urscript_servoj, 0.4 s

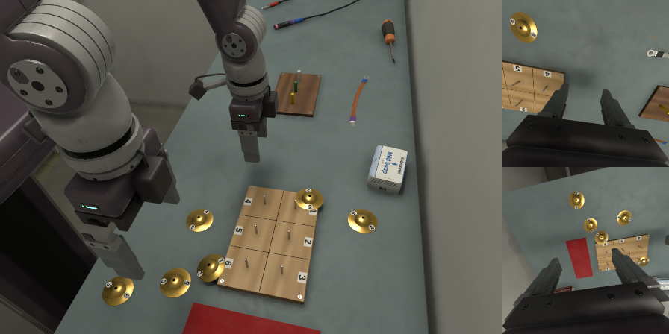R joints -12 11 24 106 0 39 12, 402 -118 209, 0 0 -100, 0 100 0, 94. L joints -2 34 24 98 0 22 3, 449 177 79, 2 0 -100, -2 100 0, 60. Torso joints 750. Camera 604 -309 555, -23 65 -73, 97 24 -9
servoj([-0.2026, 0.1901, 0.4119, 1.8510, 0.0024, 0.6881, 0.2011]) # right
rq_move(0) # right
servoj([-0.0352, 0.5982, 0.4221, 1.7097, -0.0081, 0.3885, 0.0609]) # left
rq_move(92) # left
set_torso([0.750])

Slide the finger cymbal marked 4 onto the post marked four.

servoj([0.0291, 0.1656, 0.4231, 1.8787, -0.0028, 0.6693, -0.0353]) # right
servoj([-0.1001, 0.7650, 0.3333, 1.4623, -0.0362, 0.4789, 0.1972]) # left
